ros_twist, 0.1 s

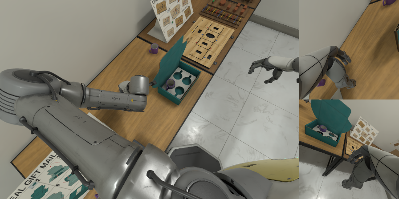R 488 -300 933, 0 0 -100, 87 49 0, 66, tips 12 10 134, 25 92 136, 6 92 136, -11 43 71. L 519 371 849, -18 14 -97, -84 -53 8, 61, tips 12 -12 134, 26 -89 136, 7 -89 135, -11 -44 71. Base. Camera 171 275 1548, 41 -2 -91, -14 -99 -4

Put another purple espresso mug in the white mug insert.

right_twist: {linear: {x: 0.000, y: 0.000, z: 0.000}, angular: {x: 0.00, y: 0.00, z: 0.00}}
right_gripper: {position: 0.066}
right_thumb: {thumb_x: 0.000, thumb_y: 0.000, thumb_z: 0.000}
right_index: {index_x: 0.000, index_y: 0.000, index_z: 0.000}
right_middle: {middle_x: 0.000, middle_y: 0.000, middle_z: 0.000}
right_ring: {ring_x: 0.000, ring_y: 0.000, ring_z: 0.000}
left_twist: {linear: {x: 0.116, y: 0.202, z: -0.003}, angular: {x: -0.10, y: -0.01, z: 0.55}}
left_gripper: {position: 0.061}
left_thumb: {thumb_x: 0.000, thumb_y: 0.000, thumb_z: 0.000}
left_index: {index_x: 0.000, index_y: 0.000, index_z: 0.000}
left_middle: {middle_x: 0.000, middle_y: 0.000, middle_z: 0.000}
left_ring: {ring_x: 0.000, ring_y: 0.000, ring_z: 0.000}
cmd_vel: {linear: {x: 0.000, y: 0.000}, angular: {z: 0.00}}
